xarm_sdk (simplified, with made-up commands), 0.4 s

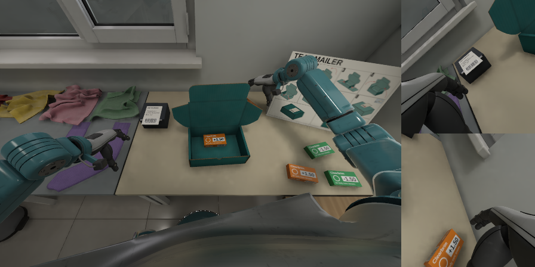R 591 -398 108, 5 -13 -99, 93 37 0, 96, tips 15 -19 119, 21 113 120, 4 114 121. L 418 213 116, -1 -5 -100, -98 20 0, 96, tips 16 12 123, 21 -106 124, 4 -106 125. Base. Head -13 56. Camera 148 -16 543, 55 -12 -83, -22 -98 0
right.set_servo_cartesian([591.5, -397.7, 107.9, -179.8, 7.9, 111.8])
right.set_gripper_position(850)
right.move_thumb(15.3, -19.5, 118.8)
right.move_index(21.1, 113.1, 119.9)
right.move_middle(4.1, 113.7, 121.4)
left.set_servo_cartesian([418.0, 213.1, 116.2, 179.8, -2.9, -101.7])
left.set_gripper_position(850)
left.move_thumb(15.6, 12.2, 122.8)
left.move_index(21.1, -105.7, 124.2)
left.move_middle(4.0, -106.0, 125.3)
base.move(0.0, 0.0, 0.0)
head.move(-12.6, 55.6)

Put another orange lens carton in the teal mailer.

right.set_servo_cartesian([609.2, -394.7, 75.3, -179.8, 7.9, 112.3])
right.move_thumb(15.4, -18.9, 118.5)
right.move_index(21.0, 113.1, 119.9)
right.move_middle(4.1, 113.8, 121.3)
left.set_servo_cartesian([418.3, 213.1, 115.9, 179.8, -2.9, -101.7])
left.move_thumb(14.9, 11.8, 122.9)
left.move_index(21.2, -105.8, 124.1)
left.move_middle(4.1, -106.2, 125.3)
base.move(-0.3, -0.1, 0.0)
